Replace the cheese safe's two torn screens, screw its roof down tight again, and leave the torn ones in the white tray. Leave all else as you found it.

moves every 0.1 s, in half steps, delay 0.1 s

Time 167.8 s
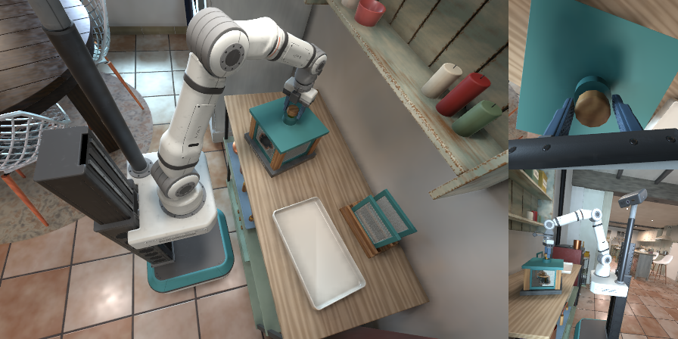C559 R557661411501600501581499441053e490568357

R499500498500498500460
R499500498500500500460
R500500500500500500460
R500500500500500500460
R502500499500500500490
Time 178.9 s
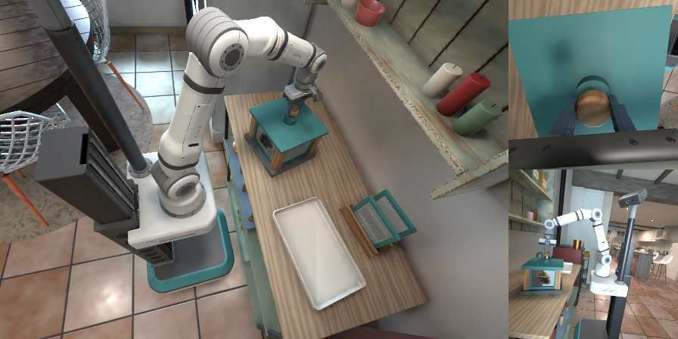C559 R557661411502600500418502443042e490568356

R500492500500410500500
R500492500500416500500
R500492500500430500500
R500492500500458500500
hold
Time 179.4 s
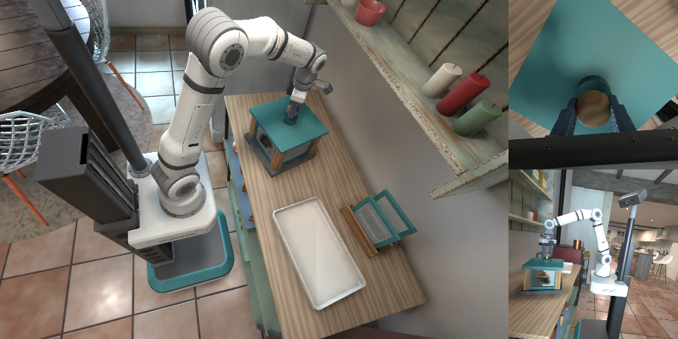C559 R557661411502600501474501403042e489568356

hold
hold
R500492500500480500500
R500492500500456500500
R500492500500440500500
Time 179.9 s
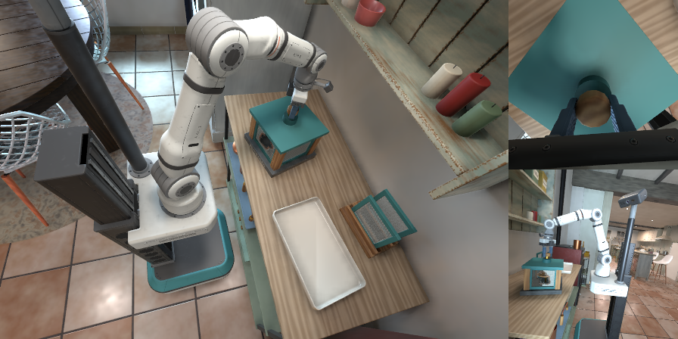C559 R557661411502600501487501401042e489568356

R500492500500434500500
R500492500500438500500
R500492500500448500500
R500492500500468500500
hold
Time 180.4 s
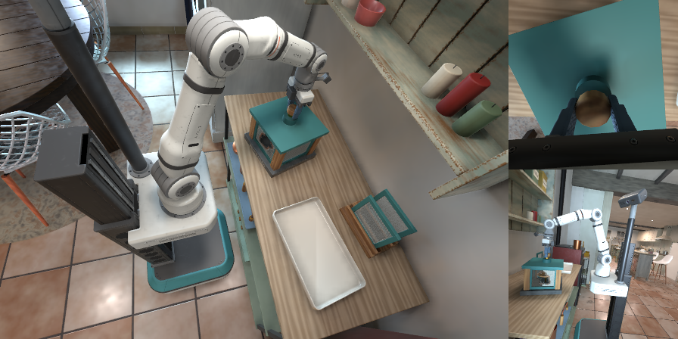C559 R557661411501600501539500408042e489568356

hold
hold
R500496500500500500511
R500500500500506500500
R500500500500532500500
R499502498498562501500
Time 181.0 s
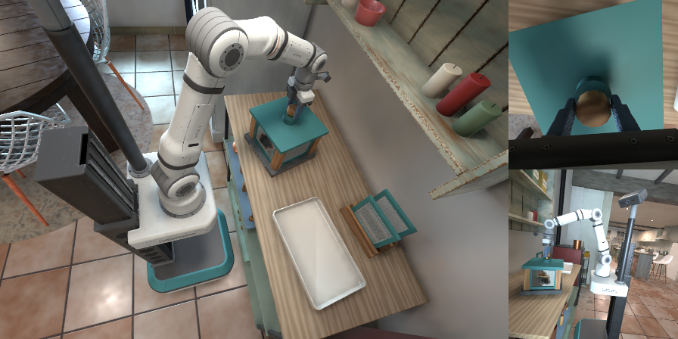C559 R557661411502600501537500407053e490568356

R499502498498588501500
R500500500500602500500
R500500500500606500500
R499500498499608498500
R499500498499608498500
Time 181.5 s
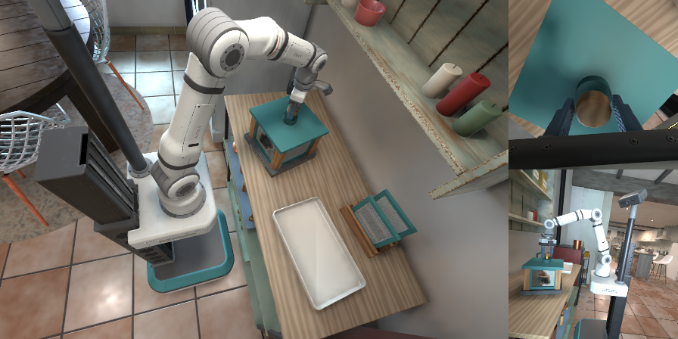C559 R557661411501600500454501411053e490568357

R498498501500608500500
R500498500500608500500
R500500500500608500500
R500500500500608500500
R500500500500608500500
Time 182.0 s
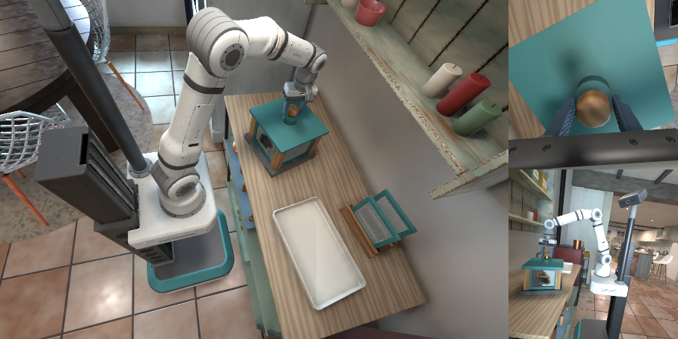C559 R557661411501600500400501490053e490568356

R500500500500608500500
R500500500500608500500
R500498500500608500500
R500498500500608500500
R500500500500608500500
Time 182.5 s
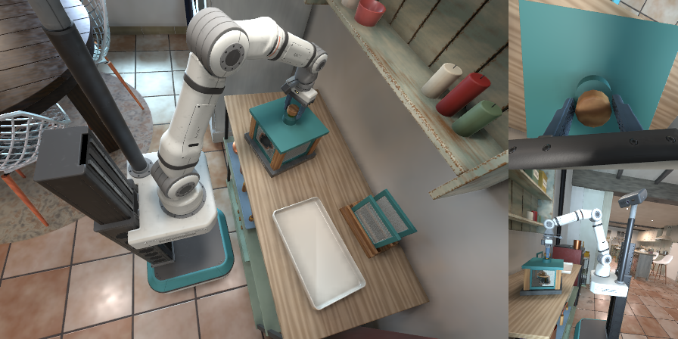C559 R557661411501600500438500579053e490568357

R499500498499608498500
R499500498499608498500
R500498500500608500500
R500500500500608500500
R500500500500608500500
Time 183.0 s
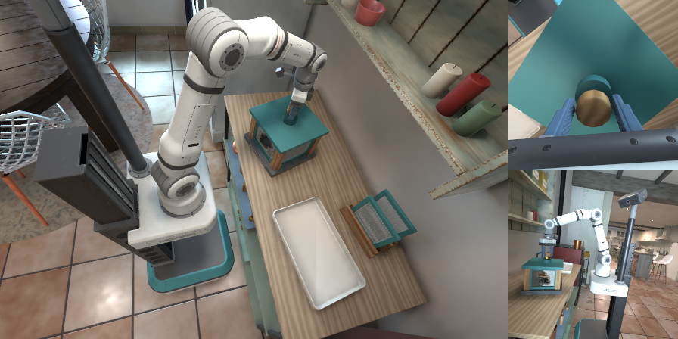C559 R557661411501600500533500595053e490568357

R498500501502608499500
R500498500502608499500
R500498500500608500500
R500500500500608500500
R500500500499608498500
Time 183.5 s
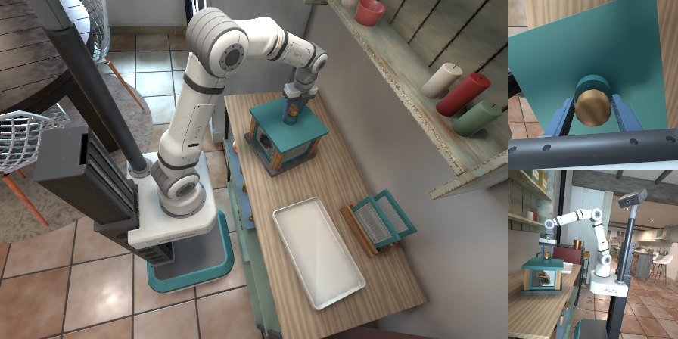C559 R557661411501600500597499524053e490568356

R500500500499606498500
R500500500500596500500
R500500500500578500500
R500498500500546500500
hold
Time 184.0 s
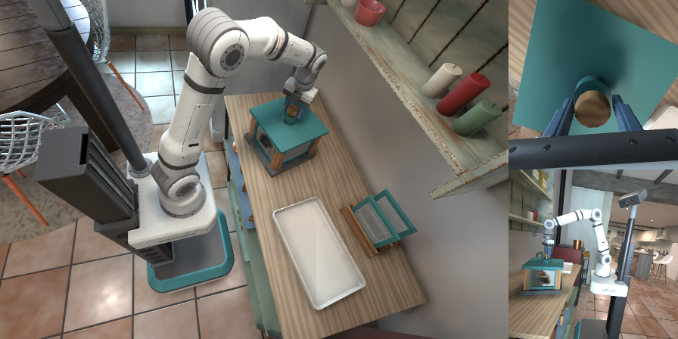C559 R557661411501600500583499444053e490568357

hold
hold
R499500498500500500460
R499500498500500500460
R500500500500500500460
hold
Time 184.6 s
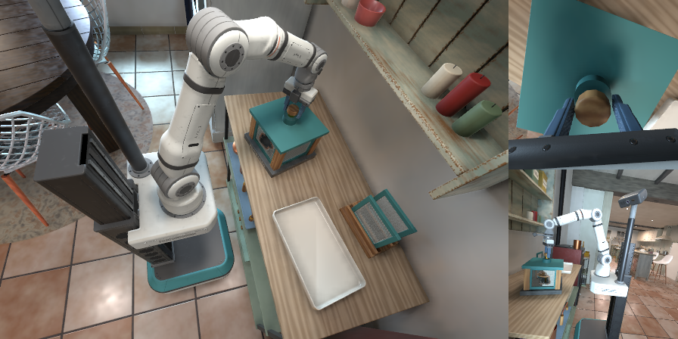C559 R557661411501600500581499441048e490568356

R500500500500500500460
R500500500500500500490
R500500500500486500490
R500500500500462500490
R500500500500438500500
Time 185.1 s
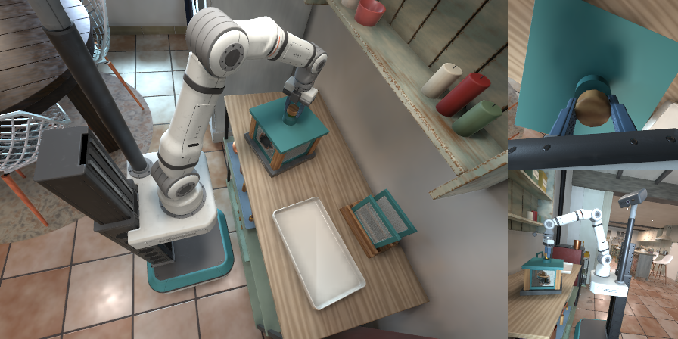C559 R557661411501600500585499447043e490568356

R500500500500422500500
R500498500500414500500
R500498500500412500500
R500496500500410500500
R500496500500410500500
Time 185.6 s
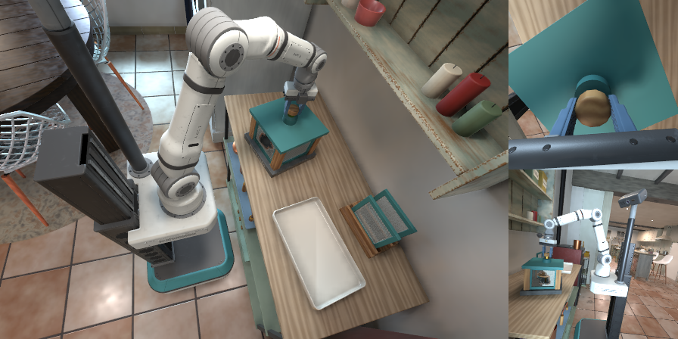C559 R557661411502600500598498519043e490568356

R500494500500418500500
R500494500500428500500
R500492500500448500500
R500492500500476500500
hold
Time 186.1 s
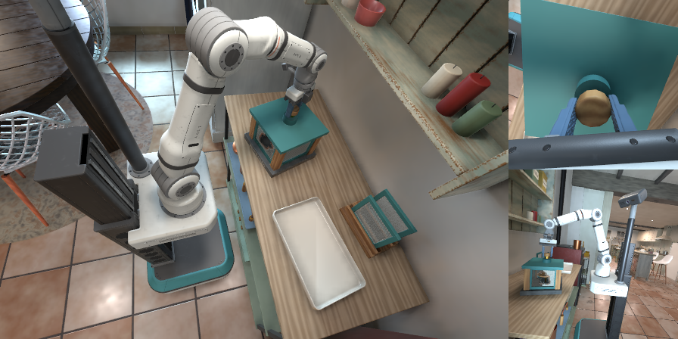C559 R557661411502600500568498573043e489568356

hold
R500492500500474500500
R500492500500446500500
R500492500498428501500
R500492500498418501500
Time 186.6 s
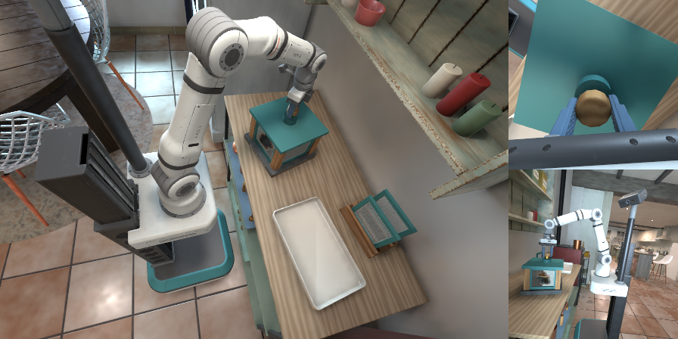C559 R557661411502600500547499588043e489568356

R500492500498412501500
R499492498498412501500
R499492498498412501500
R499492498498412501500
R499492498498422501500
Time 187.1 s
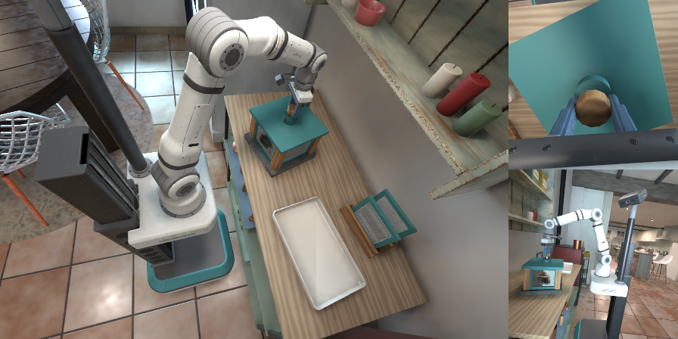C559 R557661411502600501469500595043e489568356

R499492498498436501500
R499492498498462501500
hold
hold
hold
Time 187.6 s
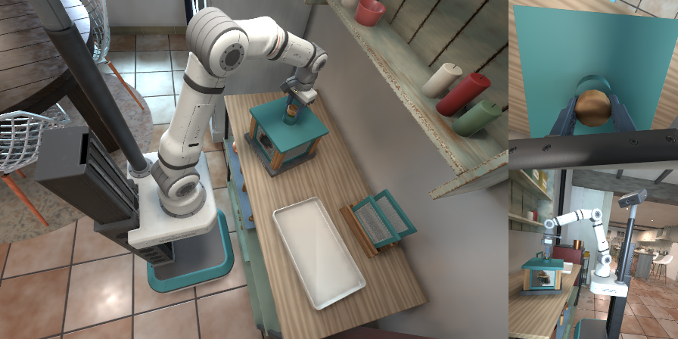C559 R557661411501600501435500576043e490568356

R499492498500474500500
R499492498500446500500
R499492498498428501500
R499492498500418500500
R499492498500412500500
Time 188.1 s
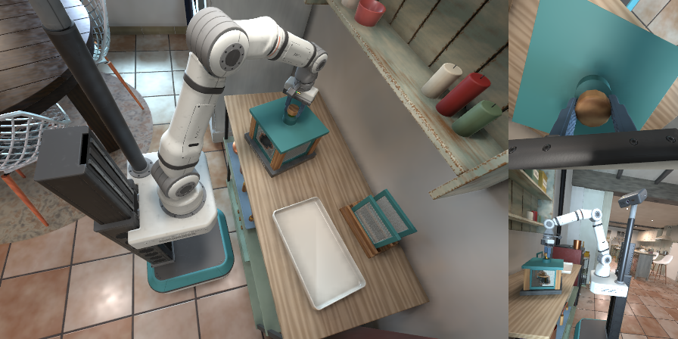C559 R557661411501600501410501544043e490568356

R499492498500412500500
R499492498500412500500
R499492498500412500500
R499492498500422500500
R499492498500436500500
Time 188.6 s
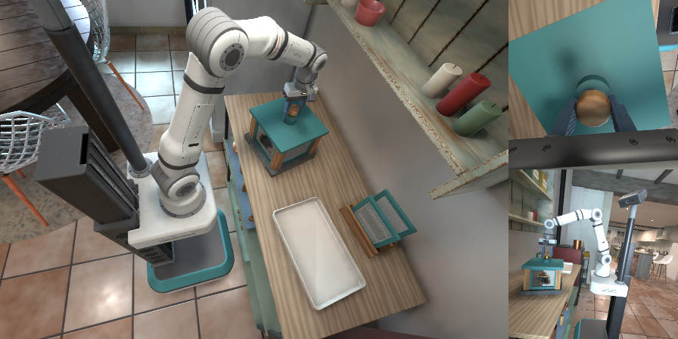C559 R557661411501600501406501466043e490568356

R499492498500462500500
hold
hold
R501492497500468500500
R501492497500434500500
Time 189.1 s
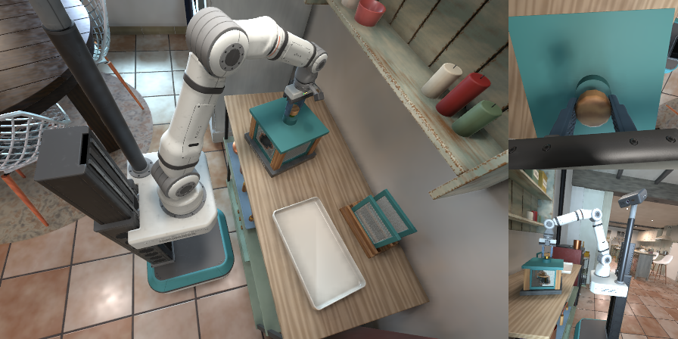C559 R557661411501600501418501443043e489568356

R501492497500410500500
R501492497500396500500
R501492497500388500500
R501492497500388500500
R500492500500400500500
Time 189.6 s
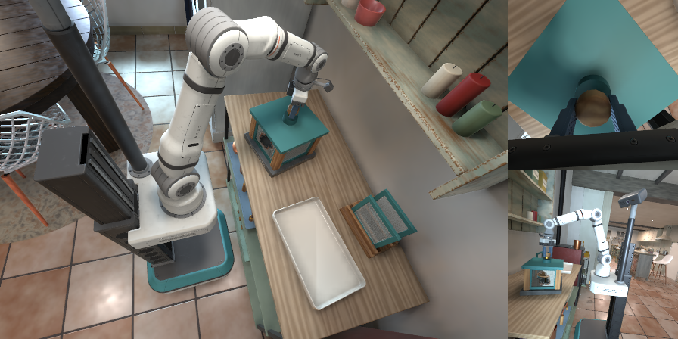C559 R557661411501600501493501400043e489568356

R500492500500420500500
R500492500500452500500
hold
hold
hold
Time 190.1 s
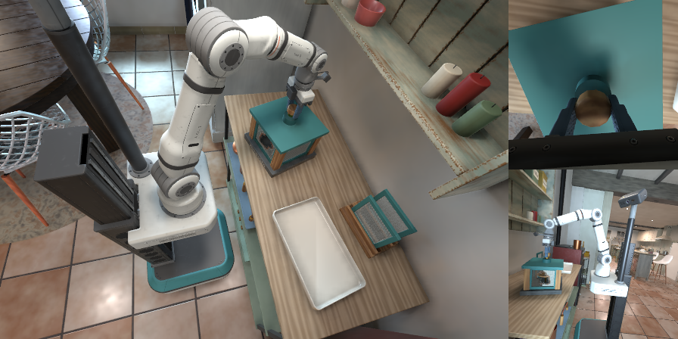C559 R557661411501600500541500409043e489568356

R500496500500500500510
R500498500500506500500
R500500500500532500500
R499502498500562500500
R499502498500586500500
R499500498500600500500
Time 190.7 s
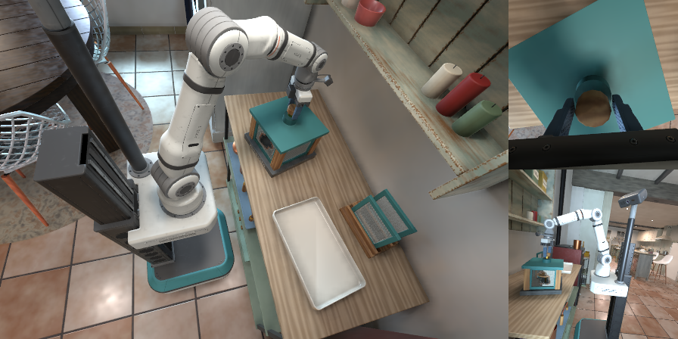C559 R557660411502600501511501401053e489568356

R500500500500606500500
R500500500500608500500
R500500500500608500500
R500500500500608500500
R500500500500608500500
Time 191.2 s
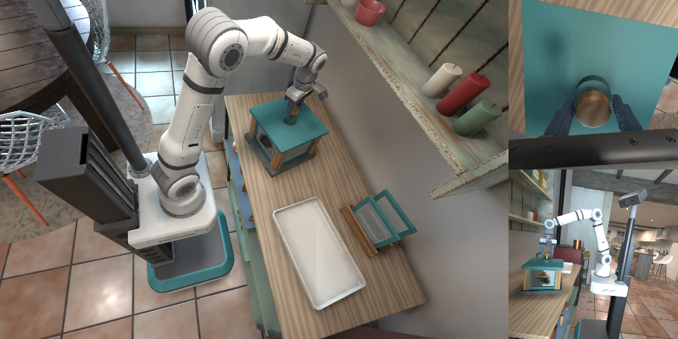C559 R557660411502600501423502436053e489568356

R500500500500608500500
R497500499500608500500
R497500499500608500500
R500498500500608500500
R500498500500608500500
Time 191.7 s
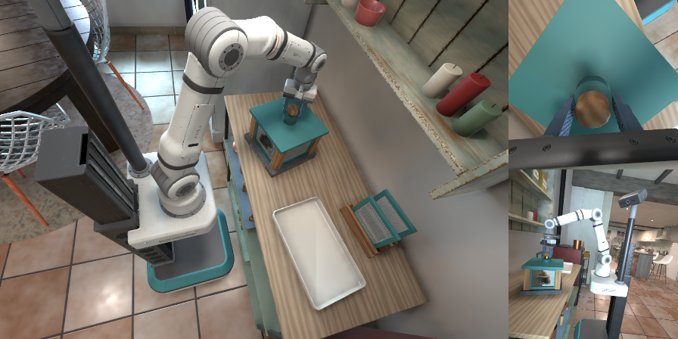C559 R557661411502600501405502530053e489568356

R500500500500608500500
R500500500500608500500
R500500500500610500500
R500500500500610500500
R500498500500608500500
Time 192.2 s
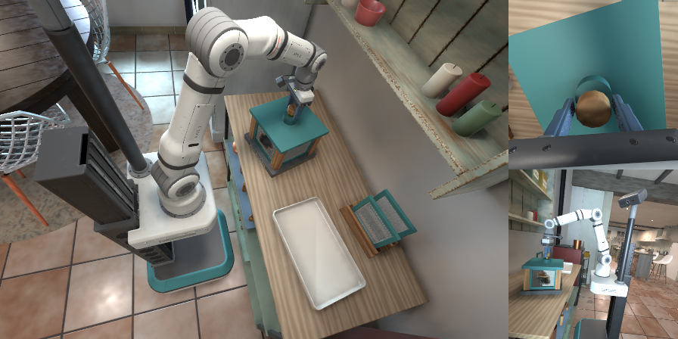C559 R557661411502600500474500597053e489568356

R500498500500608500500
R500500500500608500500
R500500500500608500500
R500500500500608500500
R499498498502608499500
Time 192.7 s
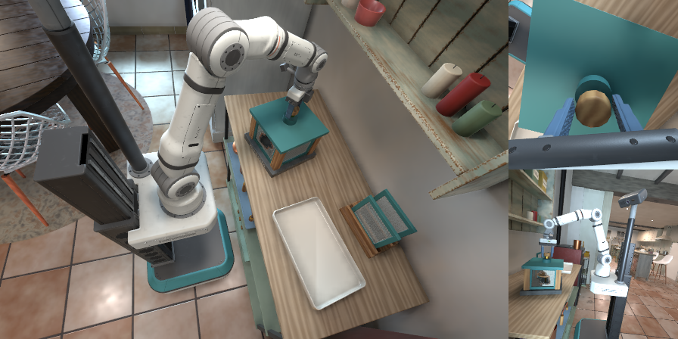C559 R557661411501600500567499574053e490568357

R499498498501608497500
R500498500499608498500
R501500502500608500500
R500502500500606500500
R499500498500594500500
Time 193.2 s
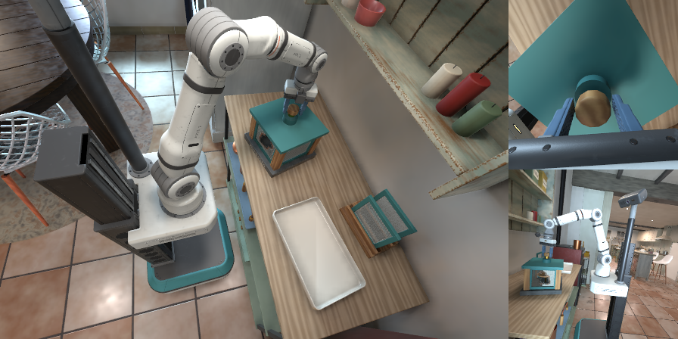C559 R557661411502600500599499484053e490568356

R500498500500578500500
R500500500500546500500
R500500500
hold
hold
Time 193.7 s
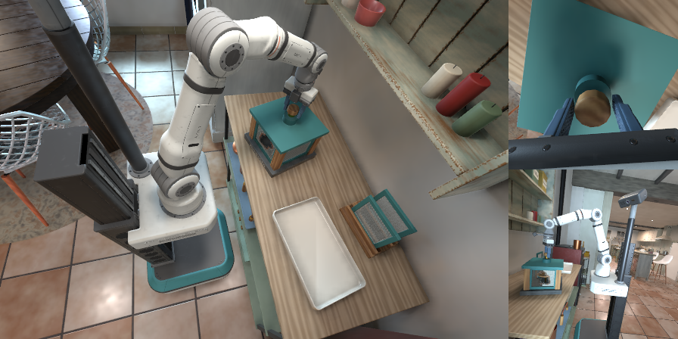C559 R557661411501600500581499441053e490568356

R500500500500500500460
R500500500500500500460
R500500500500500500460
R500500500500500500460
R500500500500496500490
R500500500500474500490
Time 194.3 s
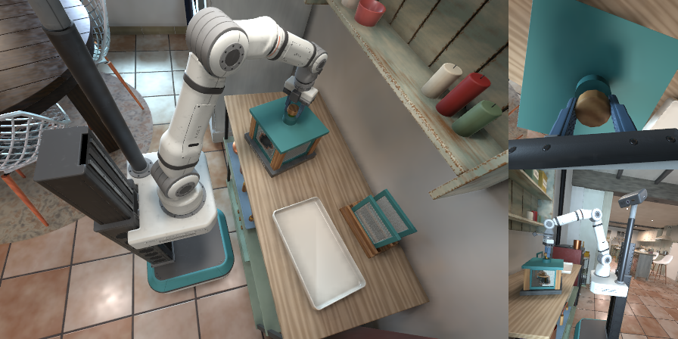C559 R557661411501600500581499441043e490568356

R500500500500450500490
R500500500500430500500
R500498500500416500500
R500498500500412500500
R500496500500412500500
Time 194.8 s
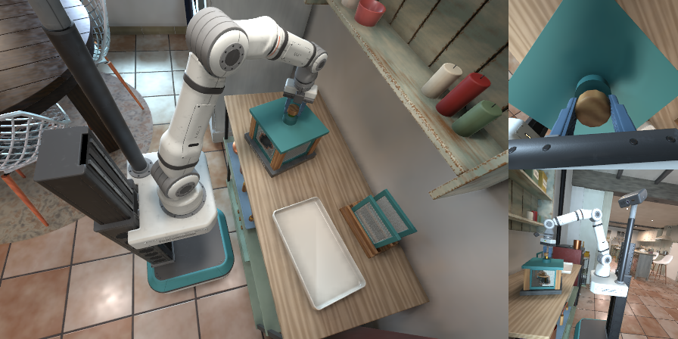C559 R557661411502600500599499486042e490568356

R499496498500412500500
R499496498500412500500
R500496500501422502500
R500496500501436502500
R500498500500462500500
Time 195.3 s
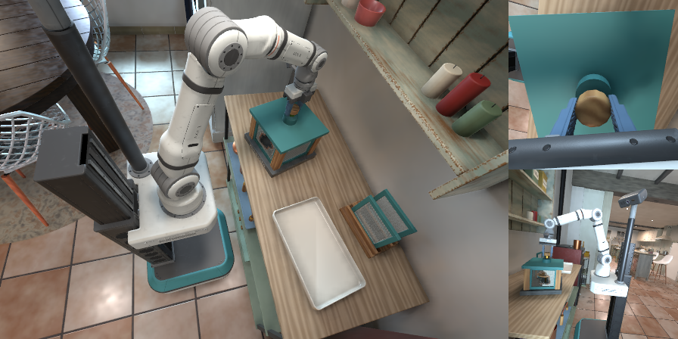C559 R557660411502600501579498561042e489568356

hold
hold
hold
R501478497500500500500
R503460491500496500500
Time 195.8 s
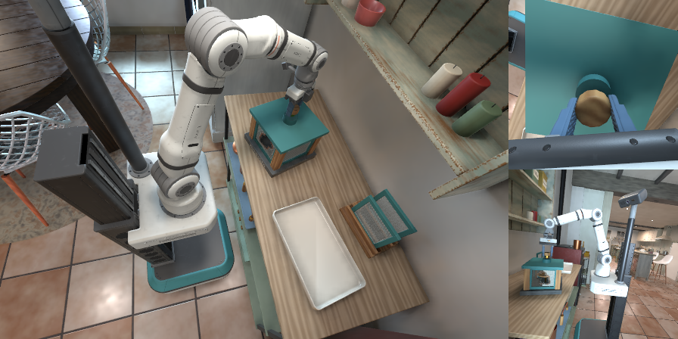C559 R557660411502600501568498573042e489568356

R510462467500482500500
R519482442500466500500
R526502423500450500500
R529516416498440501500
R528524415498436501500
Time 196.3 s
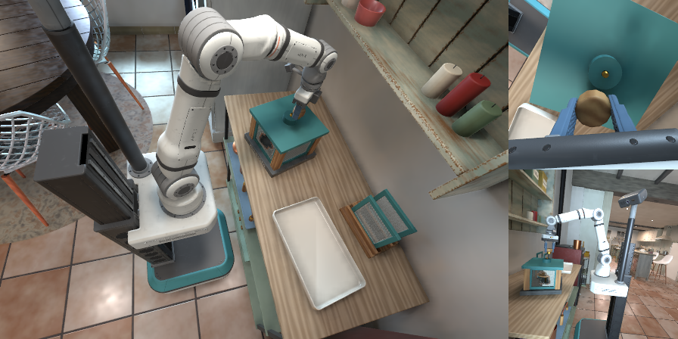C559 R560654400502600501549499587042e487566350

R528530415500436500500
R529534416500436500500
R528536419499436498500
R526544423497436499500
R522552428500434500500
